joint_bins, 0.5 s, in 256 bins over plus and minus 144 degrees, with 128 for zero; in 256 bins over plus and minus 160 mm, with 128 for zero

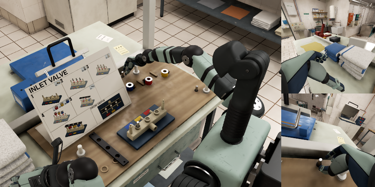R joints 112 14 -4 55 -6 -10 37, 741 -327 50, 32 38 -87, 78 -63 1, 16, tips 13 19 105, 13 59 106, 5 36 62, -8 34 55. L joints 168 80 51 114 85 16 15, 480 441 275, 63 -31 -71, -44 -90 0, 81, tips 13 10 103, 18 -89 104, 3 -90 105, -11 -90 102. Torso joints 703. Camera -71 648 1060, 43 -59 -68, -81 -59 0

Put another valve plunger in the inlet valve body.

126 127 129 125 129 128 129 50 128 128 128 128 128 128 128 128 128 128 128 128 128 128 128 128 128 128 128 255 128 128 128 128 128 128 128 128 128 128 128 128 128
